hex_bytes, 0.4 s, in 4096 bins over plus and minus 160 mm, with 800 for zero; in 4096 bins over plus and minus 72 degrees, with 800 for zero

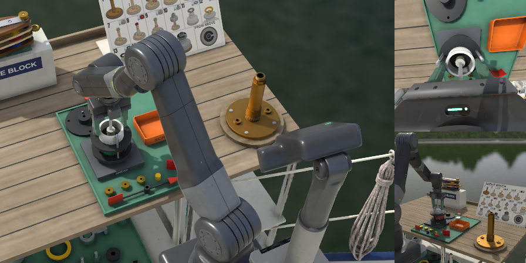R -156 1436 1242, 0 100 0, 89 0 45, 71. Base. Camera 1580, 5 76 65, 100 -6 0

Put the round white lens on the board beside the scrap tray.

80580375A800800800657800800800
